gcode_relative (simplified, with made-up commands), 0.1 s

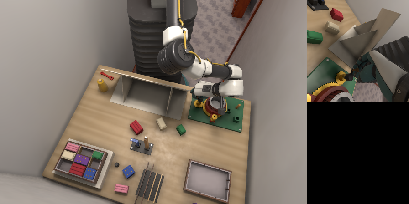R 148 -462 106, 1 25 -97, -96 28 6, 5, tips 16 35 124, 23 55 125, 6 55 124, -10 43 56, -22 42 51. Base. Camera -88 -905 953, 0 44 -90, 100 -2 -1

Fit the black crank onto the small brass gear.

G91 G1 X-1.2 Y-0.6 Z-1.1 A-0.4 B-0.2 C0.5 S0.0
